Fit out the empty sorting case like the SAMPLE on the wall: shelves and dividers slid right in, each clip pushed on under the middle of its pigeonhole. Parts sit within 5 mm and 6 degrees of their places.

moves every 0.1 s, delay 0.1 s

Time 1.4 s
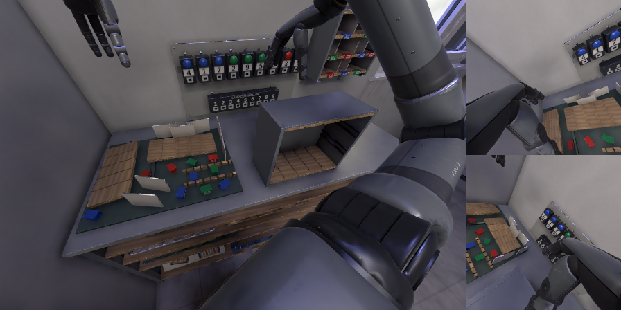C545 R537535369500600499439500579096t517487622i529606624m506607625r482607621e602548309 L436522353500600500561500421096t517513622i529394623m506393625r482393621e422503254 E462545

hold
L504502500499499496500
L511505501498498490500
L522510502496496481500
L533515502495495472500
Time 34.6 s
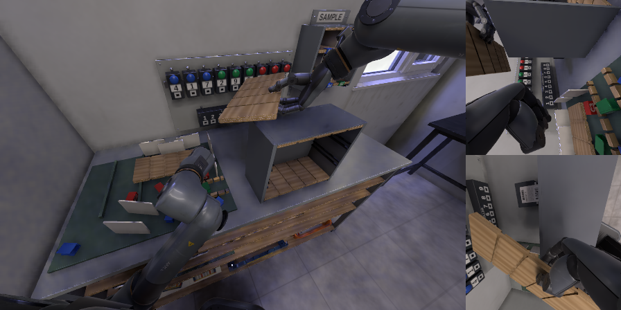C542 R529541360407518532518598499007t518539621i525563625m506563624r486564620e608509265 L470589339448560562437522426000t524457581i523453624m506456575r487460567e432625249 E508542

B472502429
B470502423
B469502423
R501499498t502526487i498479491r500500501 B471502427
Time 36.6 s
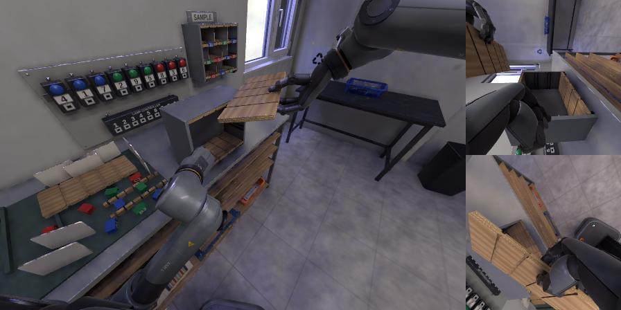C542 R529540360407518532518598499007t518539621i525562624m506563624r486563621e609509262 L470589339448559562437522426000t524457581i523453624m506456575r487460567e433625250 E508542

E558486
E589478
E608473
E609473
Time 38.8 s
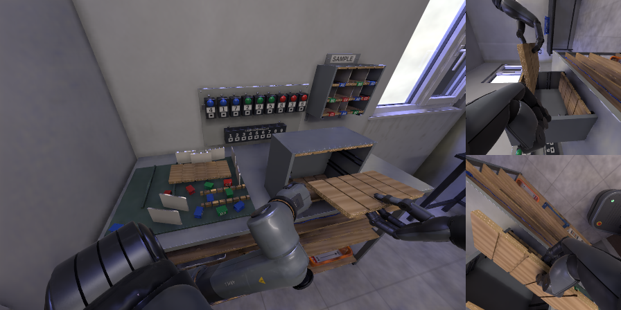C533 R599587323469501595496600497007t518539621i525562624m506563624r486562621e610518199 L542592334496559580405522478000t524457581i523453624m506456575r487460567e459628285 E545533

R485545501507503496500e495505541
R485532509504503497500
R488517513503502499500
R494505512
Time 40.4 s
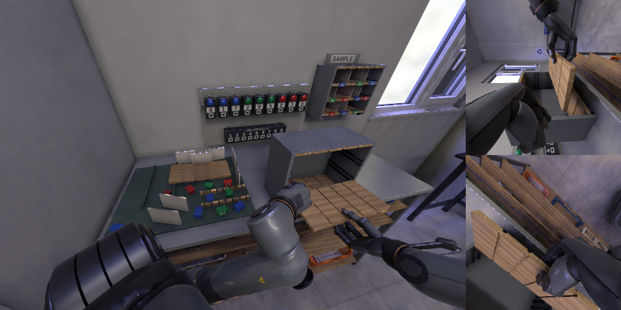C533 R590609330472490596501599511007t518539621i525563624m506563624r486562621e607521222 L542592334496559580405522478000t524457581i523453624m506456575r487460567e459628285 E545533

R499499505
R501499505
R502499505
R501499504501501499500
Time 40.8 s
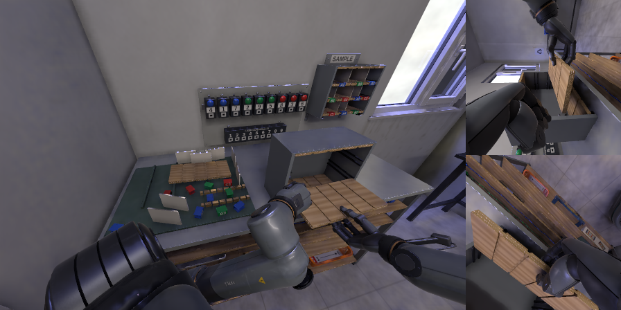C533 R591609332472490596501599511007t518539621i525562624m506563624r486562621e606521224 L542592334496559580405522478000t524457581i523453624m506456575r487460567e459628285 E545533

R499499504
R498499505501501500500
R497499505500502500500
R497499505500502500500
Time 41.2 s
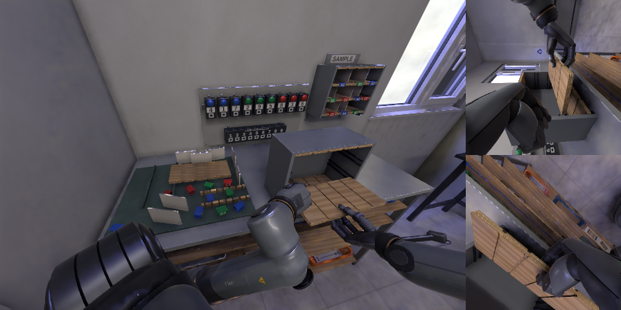C533 R590609334474490596502599511007t518539621i525563624m506563624r486562621e604520227 L542592334496559580405522478000t524457581i523453624m506456575r487460567e459628285 E545533

R497499505
R497499505501501500500
R497499504501502500500
R497499504
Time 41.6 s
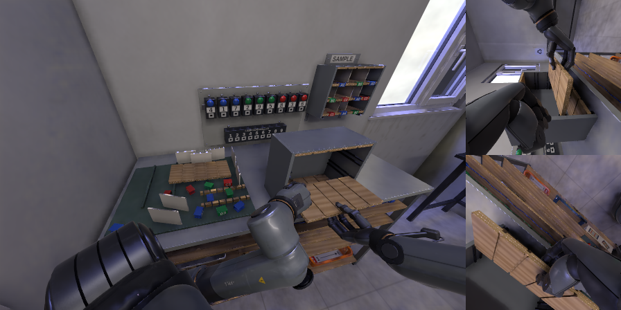C533 R589609336476490596502599511007t518539621i525563624m506563624r486562621e603520230 L542592334496559580405522478000t524457581i523453624m506456575r487460567e459628285 E545533

R497499505
R498499506
R498499505
R499499504
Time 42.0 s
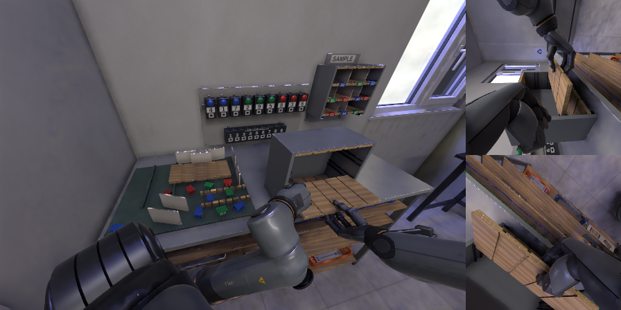C533 R588609339476490597502599511007t518539621i525563624m506563624r486562621e601520232 L542592334496559580405522478000t524457581i523453624m506456575r487460567e459628285 E545533

R499499504
R499499503
hold
hold
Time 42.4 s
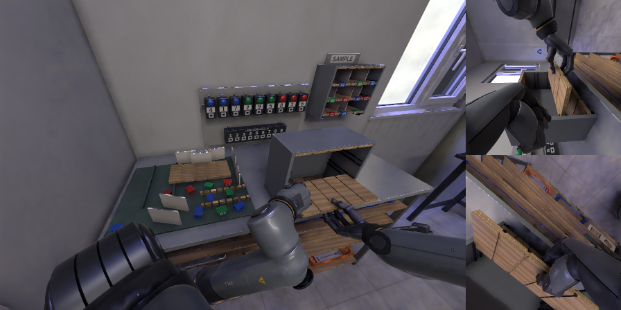C533 R587609340476490597502599511007t518539621i525563624m506563624r486562621e600520234 L542592334496559580405522478000t524457581i523453624m506456575r487460567e459628285 E545533

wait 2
R499499502
R498499506
R496500512
R495500518
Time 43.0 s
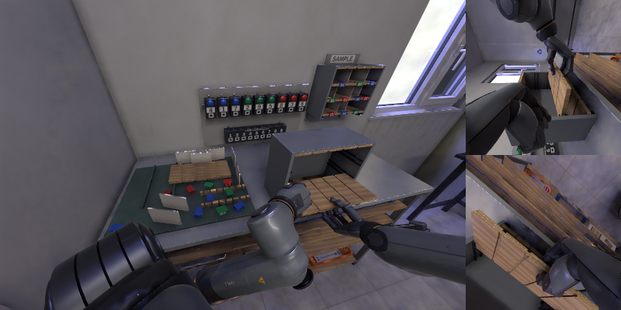C533 R587609343476490597502599511007t518539621i525563624m506563624r486562621e599521236 L542592334496559580405522478000t524457581i523453624m506456575r487460567e459628285 E545533

R494499524
R493499527
R493499528
R493499528
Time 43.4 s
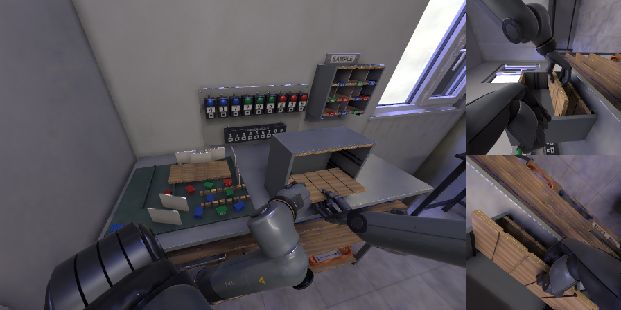C533 R584609353476490597502599511007t518539621i525562624m506563624r486562621e596523241 L542592334496559580405522478000t524457581i523453624m506456575r487460567e459628285 E545533

R494500525
R495500521
R496499515
R497499511
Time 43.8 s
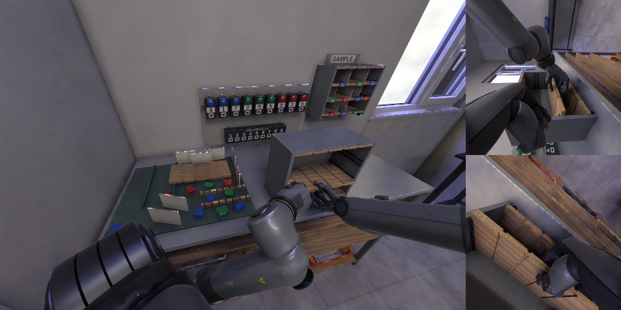C533 R582609364476490597502599511007t518539621i525562624m506563624r486562621e591528249 L542592334496559580405522478000t524457581i523453624m506456575r487460567e459628285 E545533

R498500507500501500500
R499500505
Ri499480492m500496498r500497499
hold
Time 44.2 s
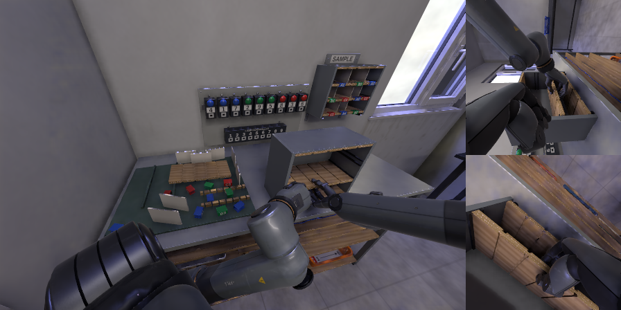C533 R581609366477490597502599511007t518539621i525562624m506563624r486562621e589528251 L542592334496559580405522478000t524457581i523453624m506456575r487460567e459628285 E545533

hold
Rt502521490i499485495m500496499r500498499
Rt501508498i500495499m500499500r500499500
Rt500499500i500501500m500501500r500501500
Rt500499500i500501500m500501500r500502500
Rt500499500i500502500m500502500r500502500
Rt500498500i500502500m500503500r500503500
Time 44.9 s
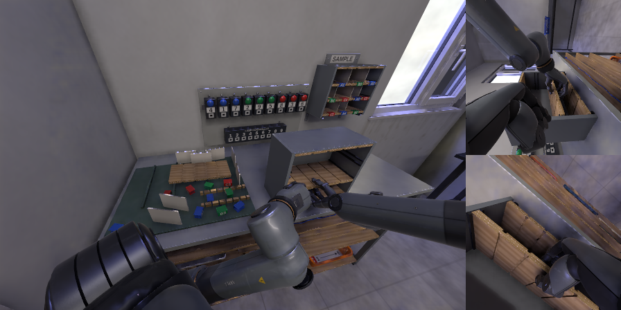C533 R581609366477490597502599511012t518536622i525565625m506564624r486564621e589528251 L542592334496559580405522478000t524457581i523453624m506456575r487460567e459628285 E545533

Rt500492500i501505500m500506500r499506500
Rt499488501i501507500m500507501r499507500
Rt499489501i500505500m500504501
Rt499493501i500502500
Rt499496501i500501500m500501500r500502500
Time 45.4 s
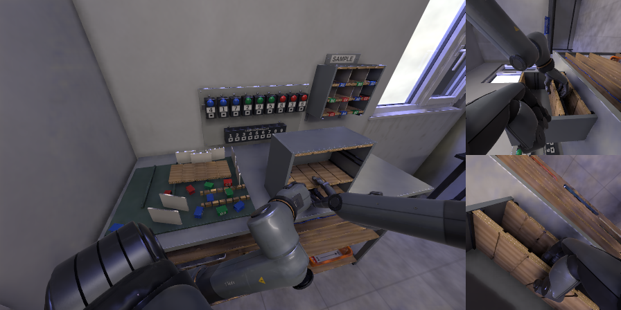C533 R581609366477490597502599511029t518526623i526571625m506571624r485571621e589528251 L542592334496559580405522478000t524457581i523453624m506456575r487460567e459628285 E545533

R500501499t500494501i500504500m500504500r500504500
R500501498
R500502497
R501502494
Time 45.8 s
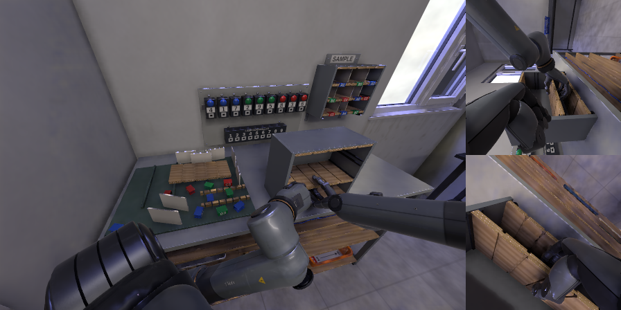C533 R581609366477490597502599511039t517519624i526575625m506575625r485575621e589528251 L542592334496559580405522478000t524457581i523453624m506456575r487460567e459628285 E545533

R505502482e506492492
R507501470
R508500464
R508499464
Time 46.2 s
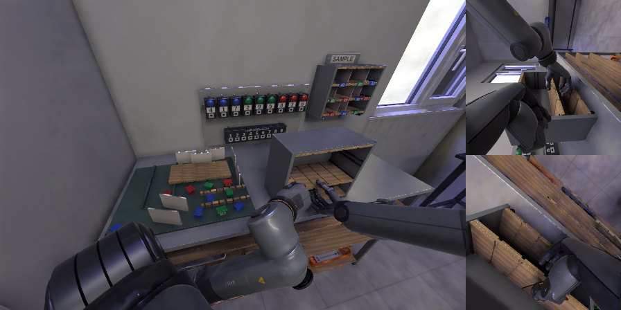C533 R583610358477490597502599511040t517519624i526575625m506575625r485575621e592526247 L542593334496559580405522478000t524457581i523453624m506456575r487460567e459628285 E545533

R506499473
R504500482
R502500492
hold
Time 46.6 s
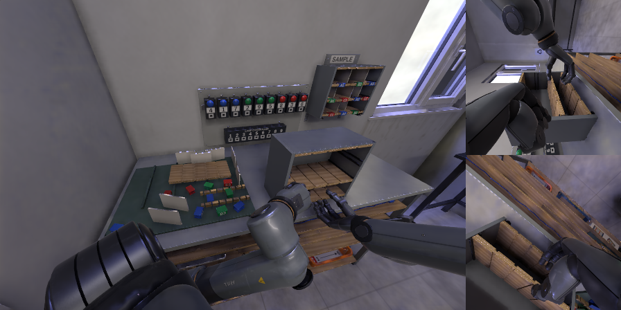C533 R586610346477490597502599511040t517519624i526575625m506575625r485575621e597522239 L542593334496559580405522478000t524457581i523453624m506456575r487460567e459628285 E545533

hold
R507499494498496500500 L509498503499498500500
R516498486497493500500 L520494505497497500500
R526499477496490500500 L530484503495500499500e543493526
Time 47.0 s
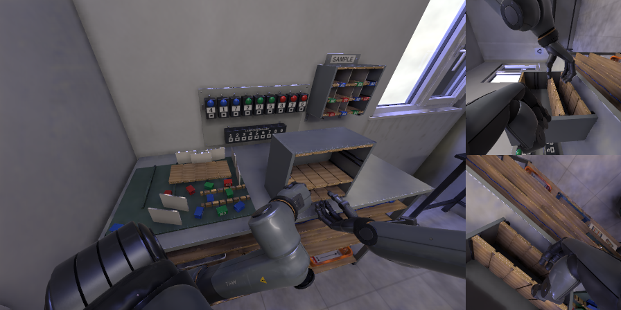C533 R587610345475491596502600510040t517519624i526575625m506575625r485575621e600522236 L544592335495560580405522477000t524457581i523453624m506456575r487460567e462628286 E545533

R533499471496488500500 L536474500493503497500e545484541
R540497467496488499500 L531472499494502497500e542481536
R544497462497488497500e525556431 L522478497497501499500e533484523
R545498458498488497500e511540447 L513486497e520489515
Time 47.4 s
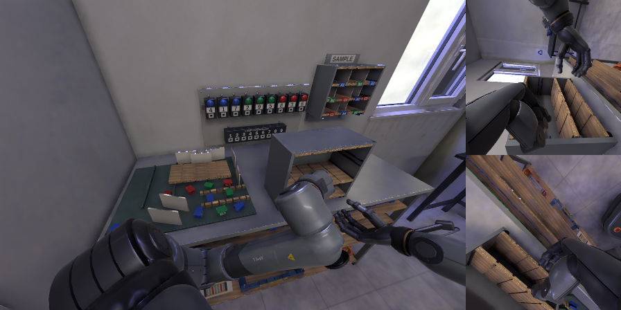C533 R599610333460497592501600503040t517519624i526575625m506575625r485575621e616539211 L557583335497566575406523476000t524457581i523453624m506456575r487460567e480623299 E545533

R542498459499488498500 L505494499500500500500e508494507
R541498461500487497500
R541498461501485496500
R541498461502482495500 L499500500
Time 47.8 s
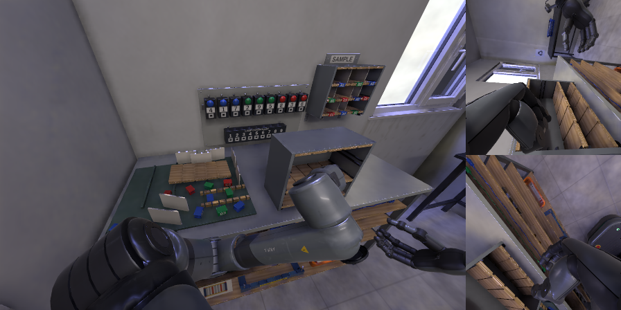C533 R620609313442502581506600501040t517519624i526575625m506575625r485575621e619553190 L561580335497567574405522476000t524457581i523453624m506456575r487460567e485620303 E545533

R541497461502479493500
R534497467502480494500
R524497477501484496500e501502512
R513498488501490497500
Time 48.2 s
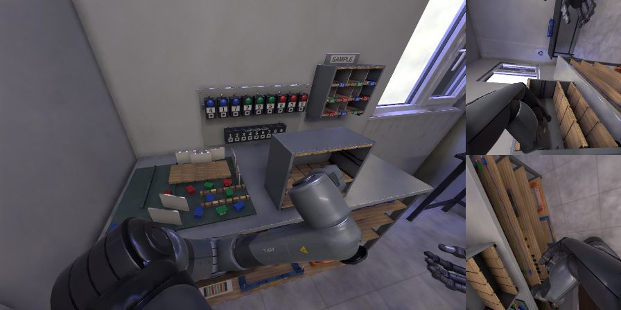C533 R635608297424506564513599506040t517519624i526575625m506575625r485575621e619556191 L560580335497567574405522476000t524457581i523453624m506456575r487460567e485620303 E545533

hold
R500499500
hold
hold
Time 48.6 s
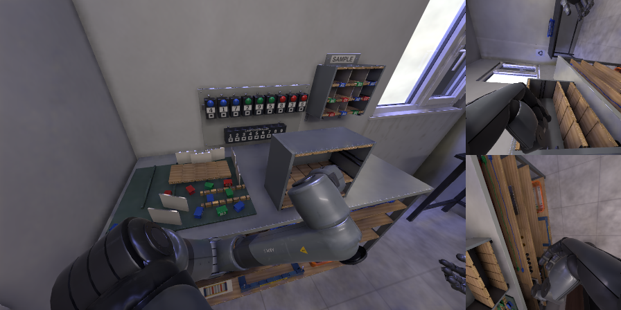C533 R638608294418507557515599508040t517519624i526575625m506575625r485575621e619556193 L560580335497567574405522476000t524457581i523453624m506456575r487460567e485620303 E545533

hold
hold
R500500501
hold
hold
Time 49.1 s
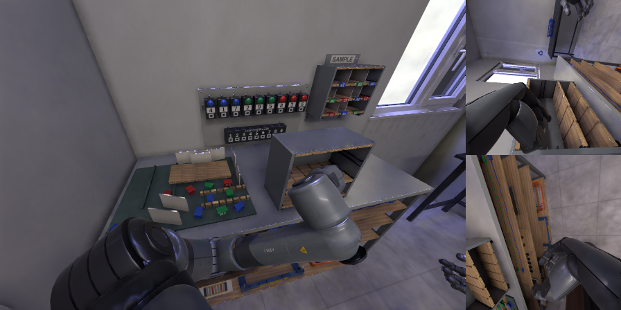C533 R638608294418507557515599508040t517519624i526575625m506575625r485575621e619556193 L560580335497567574405522476000t524457581i523453624m506456575r487460567e485620303 E545533

Le500499504
Le494491521
Le486482537
Le483474543
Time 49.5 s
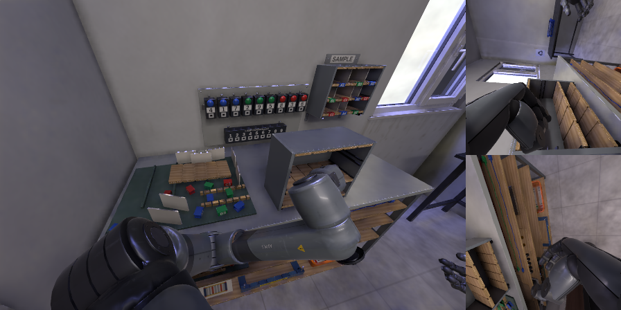C533 R638608294418507557515599508040t517519624i526575625m506575625r485575621e619556194 L560580335497567574405522476000t524457581i523453624m506456575r487460567e484618307 E545533

L500500500e483470542
Le483467539
Le484464536
Le485461533
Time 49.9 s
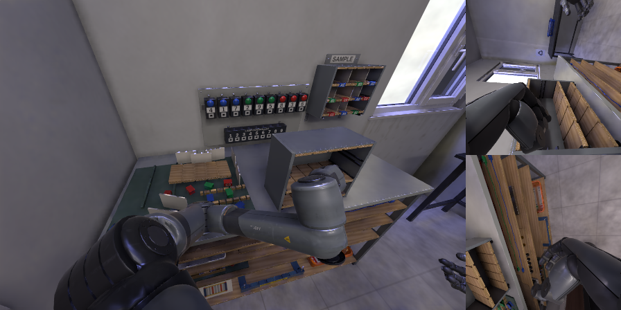C533 R638608294418507557515599508040t517519624i526575625m506575625r485575621e619556193 L561580335497567575406522476000t524457581i523453624m506456575r487460567e476606325 E545533

L500499500e486459529
Le487457525
Le488456522
L501500499499501500500e490455518
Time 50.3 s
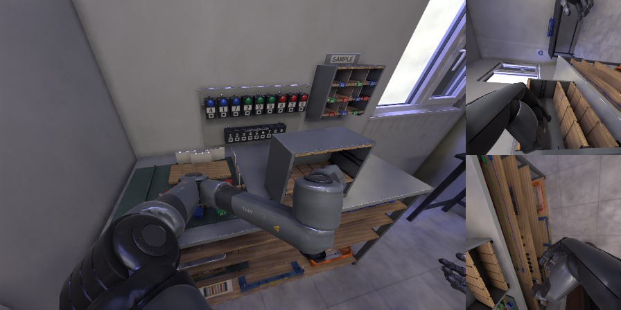C533 R638608294418507557515599508040t517519624i526575625m506575625r485575621e619556193 L561580335497567575406522476000t524457581i523453624m506456575r487460567e470588338 E545533

Le491455514
Le491454511
Le492453508
Le495454505
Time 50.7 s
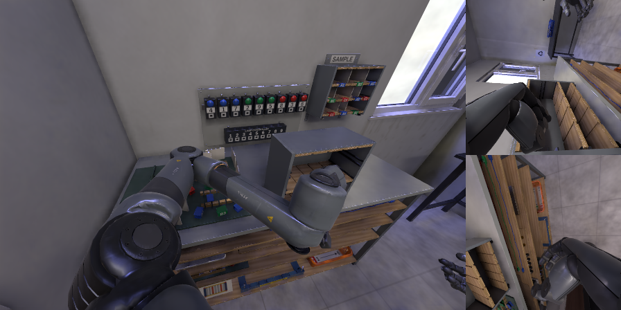C533 R638608294418507557515599508040t517519624i526575625m506575625r485575621e619556193 L561580335497567574405522476000t524457581i523453624m506456575r487460567e466568345 E545533

Le495460503
Le497477501
hold
hold
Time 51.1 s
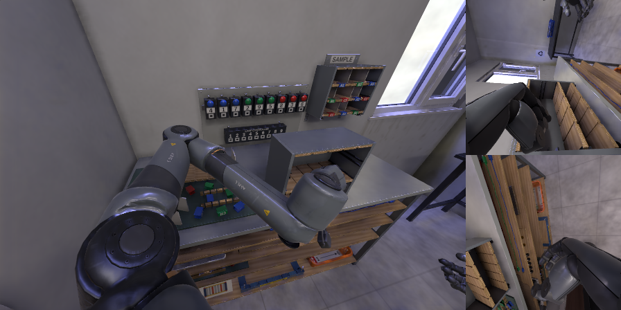C533 R638608294418507557515599508040t517519624i526575625m506575625r485575621e619556194 L561581335497567574405522476000t524457581i523453624m506456575r487460567e465552346 E545533

hold
L500499500
Lt500499500i500498501
Lt499499509i501490503m500500506
Lt497512532i503470505m500492526
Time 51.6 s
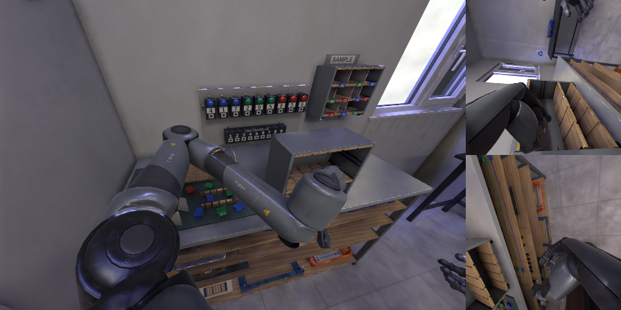C533 R638608294418507557515599508040t517519624i526575625m506575625r485575621e619556194 L561580335497567574405522476000t524457581i523453624m506456575r487460567e464552346 E545533

Lt494538542i504452501m500468544
Lt495551532i505453498m500444542
Lt497543512m500450523
Lm500467506
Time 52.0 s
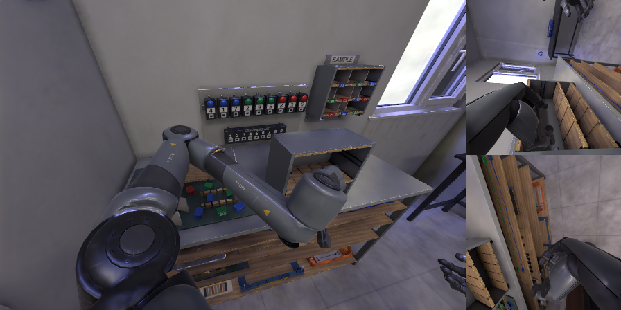C533 R638608294418507557515599508040t517519624i526575625m506575625r485575621e619556193 L561580335497567574405522476050t518487623i527412628m506429619r487460567e464552346 E545533

Lt499511497i501492497m500484499
hold
hold
Lm500499500
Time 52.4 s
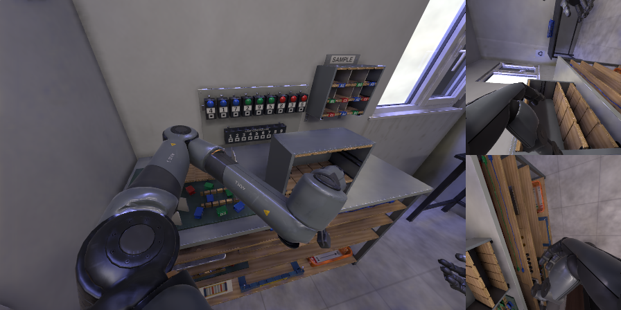C533 R638608294418507557515599508040t517519624i526575625m506575625r485575621e619556194 L561580335497567574405522476096t517512622i529398625m506393624r487460567e464552346 E545533

L501495501499498500500t500488502i500503500m500507500
L504485502496495500500t500482502i499509500m500512500
L506470508492490499500t500483501i499509499m500513500e512485500
R500500500 L506455516488484498500t500488500m500513500e515480499
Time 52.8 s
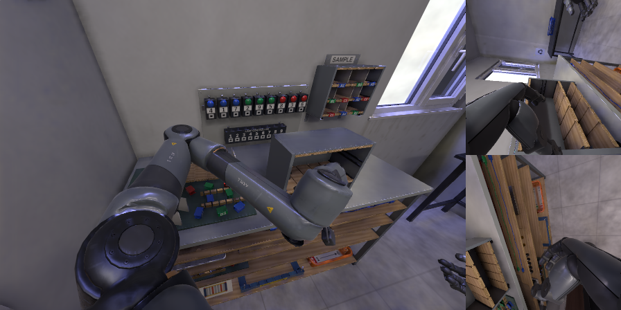C533 R638608294418507557515599508040t517519624i526575625m506575625r485575621e619556193 L561578335494569572406521472086t517503623i528403626m506399624r487460567e467551346 E545533

L500450526486480497500t500488500i499506499m500512500e510479498
L490457537487478497500t500486500i499510500m500512500
L480467547488476496500t500485500i499513500m500512500
L474479551490477495500t500489500i499512500m500512500
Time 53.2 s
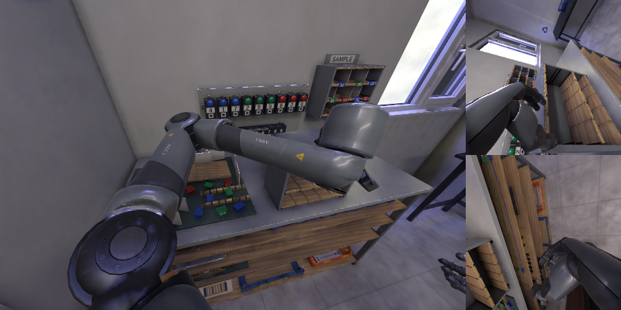C533 R638608294418507557515599508040t517519624i526575625m506575625r485575621e619556194 L560558346479582554419516444056t517487624i527413625m506415624r487460567e470542345 E545533

L470489553493479495500t500492500i499512500m500512500
L467495553494481496500t500493500i499512500m500512500
L466500552495482496500t500498500i499507500m500505500e475498497
L466505550496483497500t500497500i499506500m500505500e476497496
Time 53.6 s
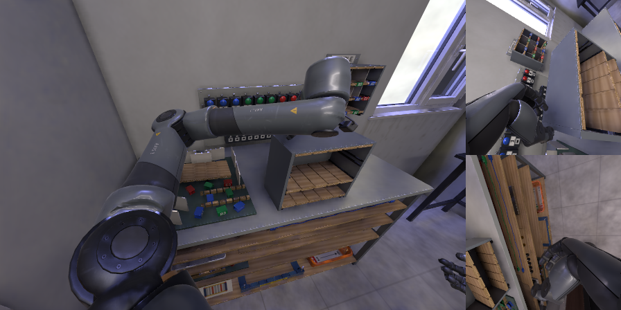C533 R638608294418507557515599508040t517519624i526575625m506575625r485575621e619556193 L548552368471589534443512419029t517475624i526429625m506430624r487460567e462541344 E545533

L466510549497484497500t500497499i500502499m500502499
L467515548497485497500t501486496i499507498m500507498r500500498
L466519548497485498500t500499500i500501500m500501500r500500499
L467521546497486498500t501491498i500506499m500505499r500500498
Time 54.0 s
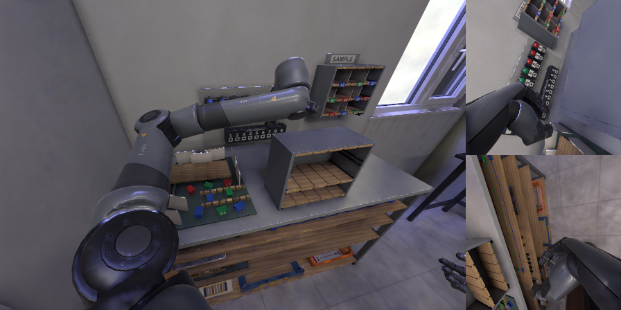C533 R638608294418507557515599508040t517519624i526575625m506575625r485575621e619556193 L531558392469593519468508406013t517466622i525436624m506436623r487460566e452542343 E545533

L467525546498487499500t499506502i500498501m500498501r500500501
L468528543498488499500
L468531542497488499500e497506500
L470531541498488499500e501506501
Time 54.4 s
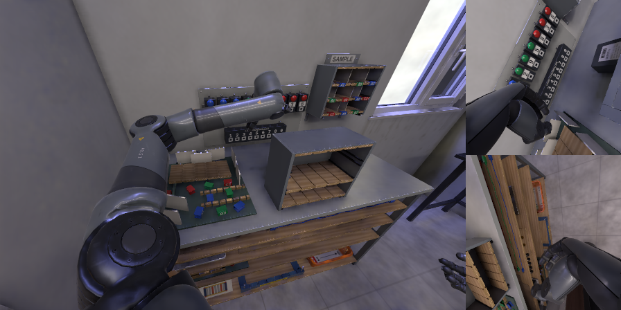C533 R638608294418507557515599508040t517519624i526575625m506575625r485575621e619556193 L518567409468594509486504401016t517468623i525436624m506436624r487460566e449545343 E545533

L470533541498489500500
L471536539498490500500
L472538538498490500500
L473539537498491500500
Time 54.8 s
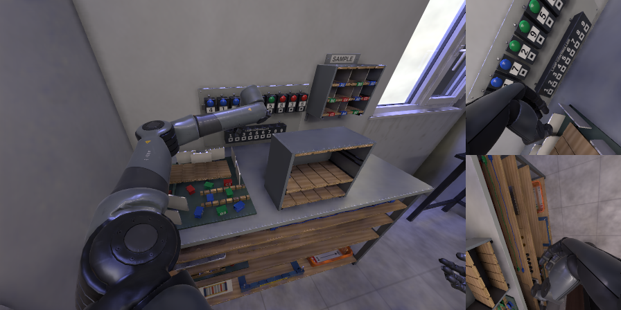C533 R638608294419507557515599508040t517519624i526575625m506575625r485575621e619556193 L504582426468595499503500400019t516471624i525435625m506435624r487460567e451549344 E545533

L474539536499492500500
L474540534499492501500
L478535530499493501500
L486525522499495500500
